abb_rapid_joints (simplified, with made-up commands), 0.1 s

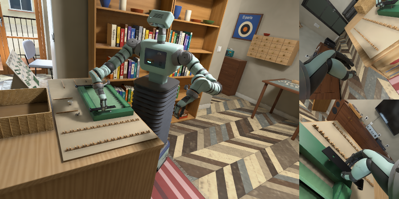R joints 60 18 -28 60 81 -80 -8, 617 -43 82, 0 0 -100, 50 87 0, 21, tips 13 22 104, 20 55 105, 6 55 105. L joints 27 62 -2 97 93 -87 21, 521 401 163, -1 0 -100, -94 34 1, 12, tips 12 -27 104, 20 -51 105, 6 -52 105. Torso joints 255. Base. Camera 1345 621 600, -82 -40 -40, -49 86 13
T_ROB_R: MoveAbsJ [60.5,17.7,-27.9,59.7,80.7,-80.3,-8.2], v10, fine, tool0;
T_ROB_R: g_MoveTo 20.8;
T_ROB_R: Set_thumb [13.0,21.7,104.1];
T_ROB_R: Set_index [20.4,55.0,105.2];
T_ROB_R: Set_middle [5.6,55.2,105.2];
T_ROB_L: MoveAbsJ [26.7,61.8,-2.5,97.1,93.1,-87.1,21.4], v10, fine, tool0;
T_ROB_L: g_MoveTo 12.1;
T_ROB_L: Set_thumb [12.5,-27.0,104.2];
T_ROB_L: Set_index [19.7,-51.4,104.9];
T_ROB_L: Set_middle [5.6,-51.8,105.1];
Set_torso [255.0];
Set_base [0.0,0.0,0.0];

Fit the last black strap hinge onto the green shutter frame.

T_ROB_R: MoveAbsJ [60.3,17.6,-28.1,59.8,80.1,-79.7,-8.4], v10, fine, tool0;
T_ROB_R: g_MoveTo 6.2;
T_ROB_R: Set_thumb [14.8,39.9,98.4];
T_ROB_R: Set_index [18.8,46.4,103.0];
T_ROB_R: Set_middle [5.0,46.3,101.9];
T_ROB_L: g_MoveTo 11.6;
T_ROB_L: Set_thumb [12.6,-27.3,104.2];
T_ROB_L: Set_index [19.8,-51.5,104.9];
T_ROB_L: Set_middle [5.5,-51.8,105.2];
Set_base [0.0,-0.1,0.0];
